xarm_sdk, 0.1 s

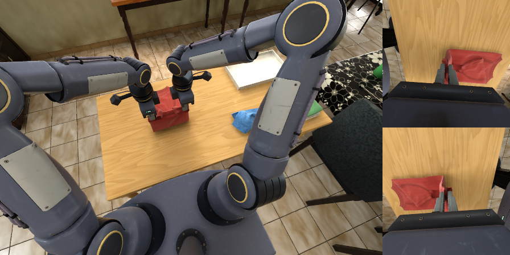R 429 -130 158, 0 0 -100, -100 0 0, 8. L 428 6 159, 0 0 -100, 100 0 0, 8. Base. Camera 34 -22 725, 45 -16 -88, -33 -94 0
right.set_servo_cartesian([429.4, -129.8, 158.4, 179.8, -0.1, -89.7])
right.set_gripper_position(61)
left.set_servo_cartesian([428.4, 5.6, 159.0, -179.8, 0.1, 90.0])
left.set_gripper_position(61)
base.move(0.0, 0.0, 0.0)

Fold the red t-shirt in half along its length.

right.set_servo_cartesian([463.2, -130.5, 164.7, 180.1, -0.2, -89.8])
right.set_gripper_position(47)
left.set_servo_cartesian([463.9, 5.2, 166.1, -179.9, 0.1, 90.0])
left.set_gripper_position(47)
